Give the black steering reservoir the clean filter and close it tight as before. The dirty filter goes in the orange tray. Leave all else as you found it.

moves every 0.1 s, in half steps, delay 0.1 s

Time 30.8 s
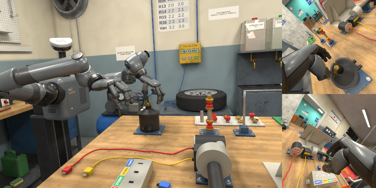C510 R485543423546583467558444440039t517519624i526575624m506575624r487540567e360521439 L510557496500600500409500542047t514483623i527420625m506420624r487460567e478534592

L516500452t502505500
L539500468t504502500
L550500494
L549500518t503496500
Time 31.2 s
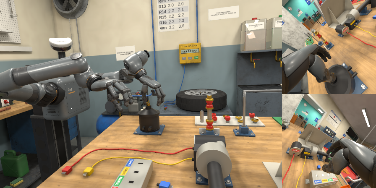C510 R484543423546583467558444440039t517519624i526575624m506575624r487540567e360521439 L515557489500600501409500542055t516492623i527420625m506420624r487460567e476532584

L533500541t501494500
L513500554t499493500
L487500552e517518551
R502498505 L464500540t495498500
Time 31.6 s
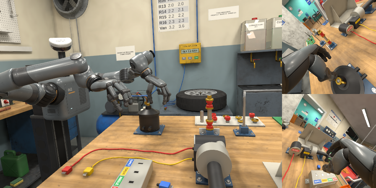C510 R485543422546583467558444440039t517519624i526575624m506575624r487540567e360520439 L519557497500600500409500542046t520483623i527420625m506420624r487460567e479533593

L452500511t496502500
L451500482t497503500
R496500495 L465498458t499504500
L489498447t501505500
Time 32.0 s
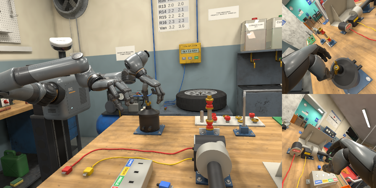C510 R485543423546583467558444440039t517519624i526575624m506575624r487540567e360520439 L510557496500600500409500542047t514484623i527420625m506420624r487460567e478534592

L516498455t502504500
L537500467t504502500
L548500493t504499500
L549500518t503496500
